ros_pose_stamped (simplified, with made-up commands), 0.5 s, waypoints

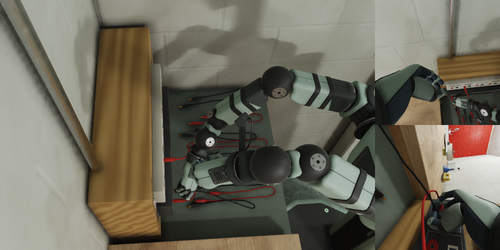R 647 -72 144, 57 13 -81, 3 98 18, 2, tips 16 28 90, 19 47 92, 6 38 52, -8 36 47. L 586 26 587, 4 -61 -79, -92 -33 21, 9, tips 13 -29 105, 18 -50 105, 3 -50 105, -10 -51 102. Base. Camera 639 380 1363, -2 -50 -87, -100 6 -1
right_pose: {position: {x: 0.6469, y: -0.0723, z: 0.1440}, orientation: {x: 0.041, y: 0.952, z: 0.080, w: 0.294}}
right_gripper: {position: 0.0017}
right_thumb: {thumb_x: 0.0161, thumb_y: 0.0282, thumb_z: 0.0897}
right_index: {index_x: 0.0191, index_y: 0.0468, index_z: 0.0917}
right_middle: {middle_x: 0.0055, middle_y: 0.0382, middle_z: 0.0523}
right_ring: {ring_x: -0.0084, ring_y: 0.0363, ring_z: 0.0471}
left_pose: {position: {x: 0.5857, y: 0.0262, z: 0.5869}, orientation: {x: 0.793, y: -0.517, z: 0.195, w: 0.256}}
left_gripper: {position: 0.0085}
left_thumb: {thumb_x: 0.0128, thumb_y: -0.0288, thumb_z: 0.1045}
left_index: {index_x: 0.0177, index_y: -0.0500, index_z: 0.1051}
left_middle: {middle_x: 0.0035, middle_y: -0.0498, middle_z: 0.1052}
left_ring: {ring_x: -0.0105, ring_y: -0.0506, ring_z: 0.1023}
base: {forward: 0.0000, left: 0.0000, turn_left: 0.000}

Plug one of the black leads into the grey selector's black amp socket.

right_pose: {position: {x: 0.6477, y: -0.0715, z: 0.1446}, orientation: {x: 0.041, y: 0.951, z: 0.080, w: 0.294}}
right_gripper: {position: 0.0051}
right_thumb: {thumb_x: 0.0154, thumb_y: 0.0260, thumb_z: 0.0898}
right_index: {index_x: 0.0152, index_y: 0.0498, index_z: 0.0919}
right_middle: {middle_x: 0.0056, middle_y: 0.0374, middle_z: 0.0528}
right_ring: {ring_x: -0.0084, ring_y: 0.0362, ring_z: 0.0472}
left_pose: {position: {x: 0.5856, y: 0.0266, z: 0.5871}, orientation: {x: 0.793, y: -0.517, z: 0.195, w: 0.257}}
left_gripper: {position: 0.0089}
left_thumb: {thumb_x: 0.0128, thumb_y: -0.0284, thumb_z: 0.1046}
left_index: {index_x: 0.0176, index_y: -0.0506, index_z: 0.1055}
left_middle: {middle_x: 0.0035, middle_y: -0.0500, middle_z: 0.1053}
left_ring: {ring_x: -0.0105, ring_y: -0.0512, ring_z: 0.1023}
base: {forward: 0.0001, left: 0.0000, turn_left: 0.000}
